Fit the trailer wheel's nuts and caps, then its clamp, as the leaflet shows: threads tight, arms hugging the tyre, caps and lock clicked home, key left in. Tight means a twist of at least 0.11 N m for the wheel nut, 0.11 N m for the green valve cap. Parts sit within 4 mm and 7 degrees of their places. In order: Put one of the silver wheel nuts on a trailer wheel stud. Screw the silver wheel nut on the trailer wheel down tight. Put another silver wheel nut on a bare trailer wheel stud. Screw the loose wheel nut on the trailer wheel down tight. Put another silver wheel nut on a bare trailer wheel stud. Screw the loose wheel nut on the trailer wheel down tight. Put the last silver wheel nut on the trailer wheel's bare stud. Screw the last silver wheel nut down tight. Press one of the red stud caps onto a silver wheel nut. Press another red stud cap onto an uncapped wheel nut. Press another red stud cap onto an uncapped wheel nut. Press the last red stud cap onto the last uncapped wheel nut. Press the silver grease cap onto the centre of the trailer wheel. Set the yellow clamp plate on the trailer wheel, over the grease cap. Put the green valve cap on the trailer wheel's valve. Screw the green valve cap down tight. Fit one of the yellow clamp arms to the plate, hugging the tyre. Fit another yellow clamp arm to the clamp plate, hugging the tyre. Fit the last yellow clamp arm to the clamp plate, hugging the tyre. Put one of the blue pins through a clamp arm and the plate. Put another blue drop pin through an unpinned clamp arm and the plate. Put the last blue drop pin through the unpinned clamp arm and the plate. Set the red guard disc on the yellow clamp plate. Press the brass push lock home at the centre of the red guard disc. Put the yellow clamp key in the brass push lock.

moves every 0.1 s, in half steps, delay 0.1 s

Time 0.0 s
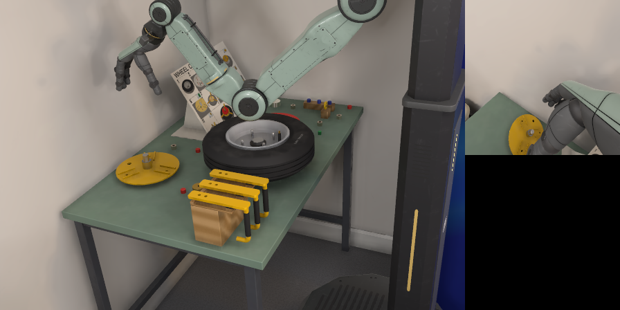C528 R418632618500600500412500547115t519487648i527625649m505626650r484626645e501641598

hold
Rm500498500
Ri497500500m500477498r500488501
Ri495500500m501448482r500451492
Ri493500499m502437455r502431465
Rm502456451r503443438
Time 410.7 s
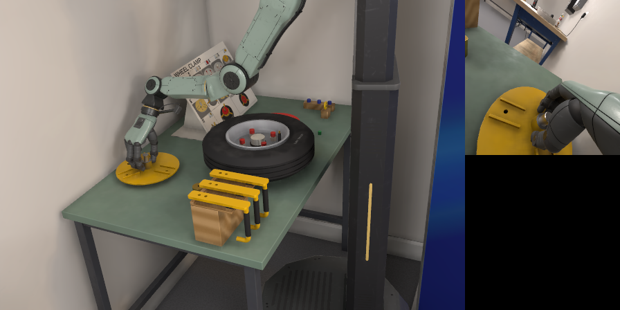C528 R406714652500600500438500422038t520527649i531585650m508584650r487548580e493636637

Rt500504500i500496500m500495500
Rt500504500i500496500m500495500
Rt500499500i500496500m500495500
Ri500496500m501500500
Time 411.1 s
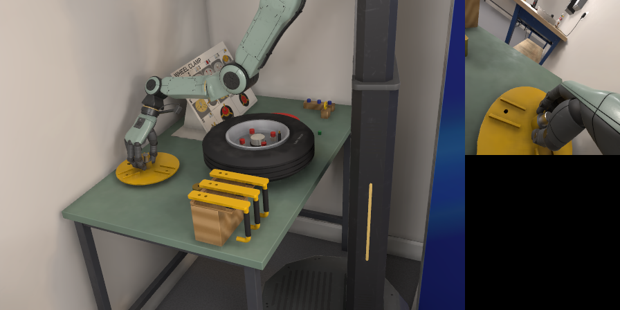C528 R406714652500600500438500422029t520530649i531580650m508578650r487548580e493636637

Ri500495500m500501499
Rt500508498i499498499m500496498
R500496500t502523494i498491497m499488496r500501497
R500494500t503531490i498487495m499485494r500500496
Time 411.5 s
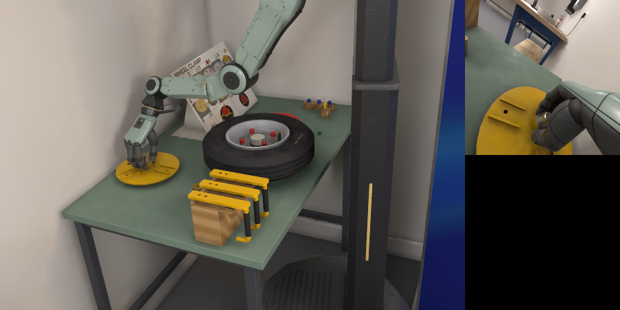C528 R406714652500600500438500422027t520531648i531577650m508576649r487548579e493636637

R500492500t503531490i498485495m499485494
R500488500t503534488i498484495m499483493r500500497
R500486500t504538486i498482494m499481492r500500497
R500484500t504540484i498481493m500481491r500500497
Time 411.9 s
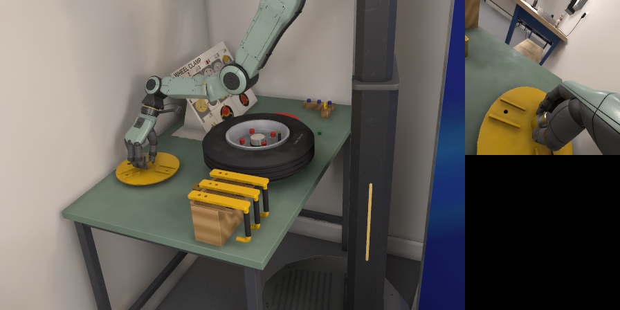C528 R406714652500600500438500422024t519532648i531576650m507575650r487548575e494636637

R500480500i497481493m500481491r500501497
R498476501r500501497
R498474501
R500472500i497482494r500501497
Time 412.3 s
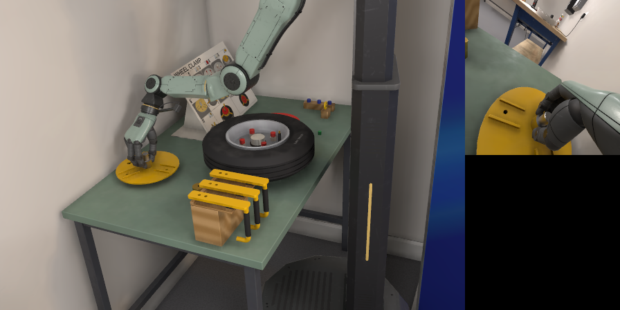C528 R406712652500600500438500422024t520533649i531576650m508575650r487549570e494636637

R502460499
R500460500
Rt504539484i497481493r500502499
R502486499
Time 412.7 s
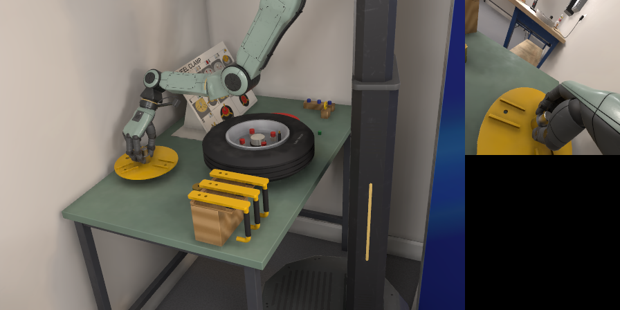C528 R406707652500600500438500422024t520533648i532577650m508576650r487551568e495637636

hold
hold
hold
hold
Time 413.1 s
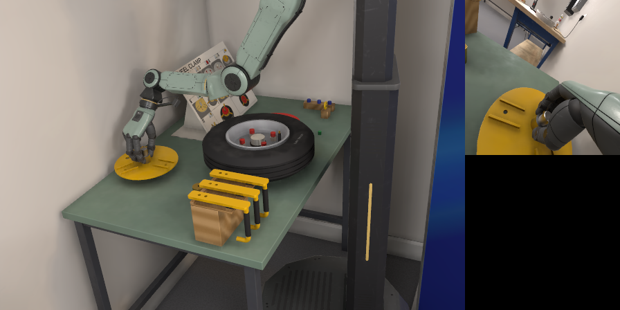C528 R406707652500600500438500422024t520533648i532577650m508576650r487552568e495637637

R504486498
hold
hold
hold
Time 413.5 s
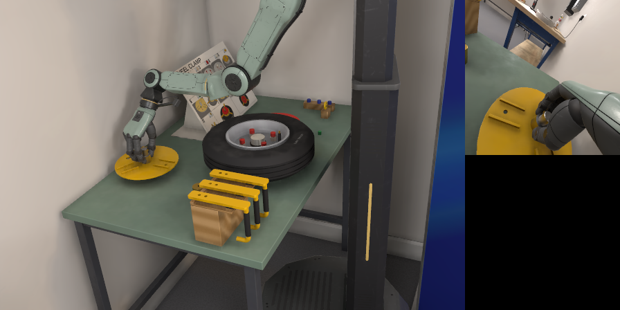C528 R406707652500600500438500422024t520533648i532577650m508576650r487552568e495637636

R500476496500504500500
R502466490500508500500
R503456486500512500500
R506450482500516500500
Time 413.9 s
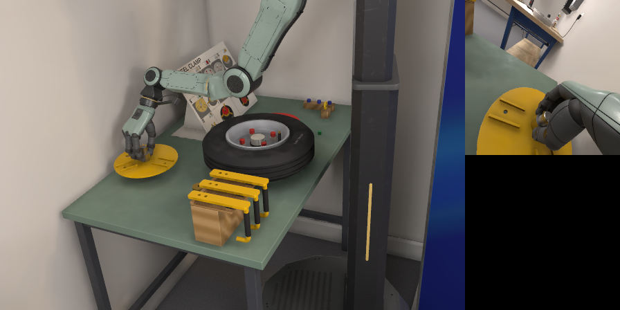C528 R406703650500600500434500425024t520533648i532577650m508576650r487552568e498639634

R504438479500520500500
R504430474500524500500
R503418471501528502500
R505412465498530501500
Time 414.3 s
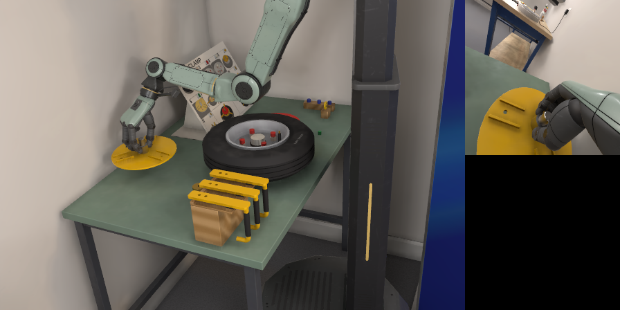C528 R407691645500600500421501439024t520533648i532577650m508576650r487552568e504643629

R504404464500534500500
R504400464500536500500
R503400462501536502500
R504400464501536502500
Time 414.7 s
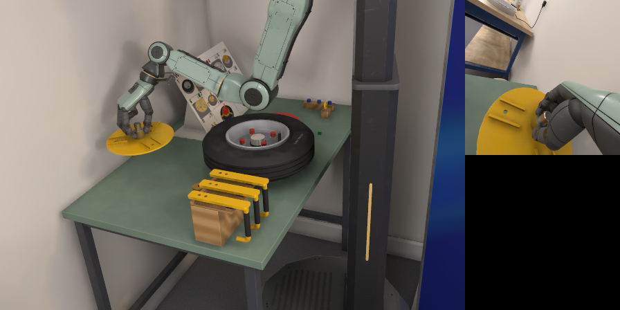C528 R408672636500600500408500462024t520533648i532577650m508576650r487552568e509645623

R506400463500536500500
R504400464500536500500
R504404464500534500500
R505408465498532501500
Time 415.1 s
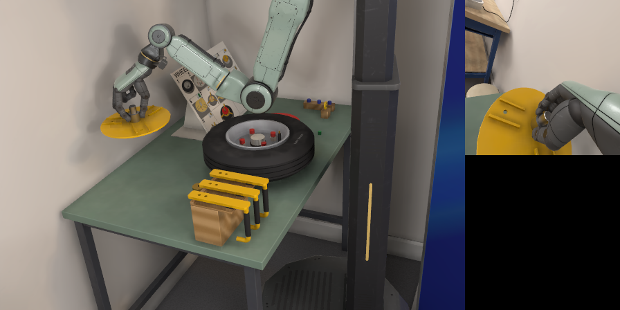C528 R408654628500600500401500488024t520533648i532577650m508576650r487552568e507645619

R504416468500528500500
R503424472500524500500
R504434479500520500500
R504446483500518500500
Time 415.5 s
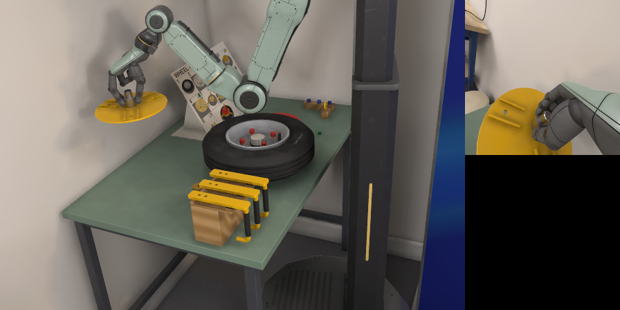C528 R409640622500600500400500508024t520533648i532577650m508576650r487552568e501643616

R503456486500514500500
R502464490500508500500
R503474497500504500500
R504482498
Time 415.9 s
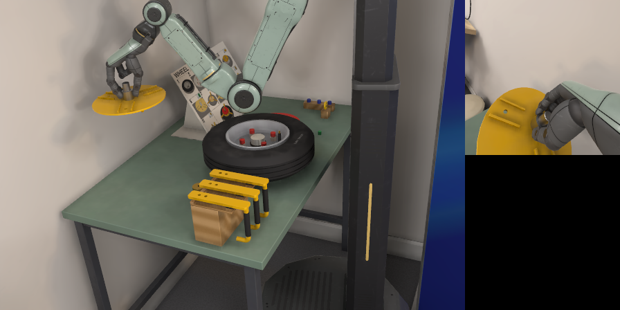C528 R409635620500600500401500516024t520533648i532577650m508576650r487552568e497641615

hold
hold
B500500498
B500500492
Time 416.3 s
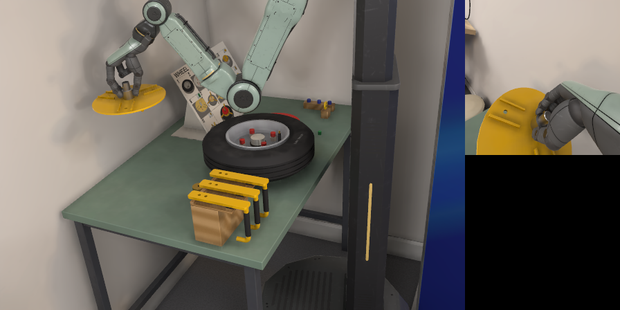C528 R409635620500600500401500515024t520533648i532577650m508576650r487552568e497641615

B501500483
B501500473
R502488504 B501500465
B501500457
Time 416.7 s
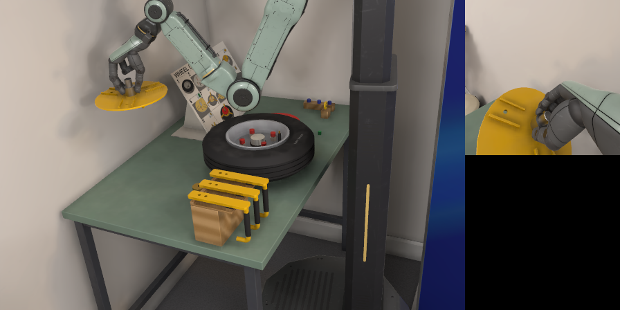C528 R410635631500600500403500523024t520533648i532577650m508576650r487552568e497641620

R505486502 B502500451
B502500445
R503486501 B502500441
B502500437
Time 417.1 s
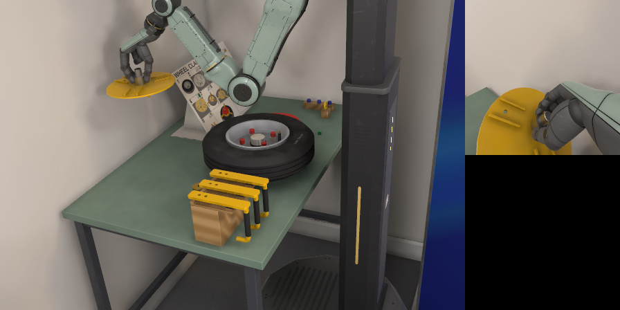C528 R415635653500600500407500536024t520533648i532577650m508576650r487552568e499641627

B502500436
R504486500500502500500 B502500435
B502500436
B502500438
